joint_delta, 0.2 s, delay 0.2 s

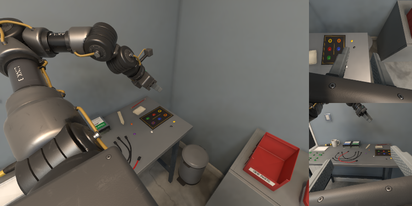R joints 57 44 -39 105 -52 43 -125, 482 -114 413, -20 98 -7, 97 21 15, 110. L joints 20 108 -7 137 -55 -9 -54, 443 474 391, 69 -2 -72, -14 -98 -11, 41. Torso joints 850. Camera 104 67 709, 50 61 -61, 78 -63 0

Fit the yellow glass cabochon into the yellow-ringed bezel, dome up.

L420325498404514385344481
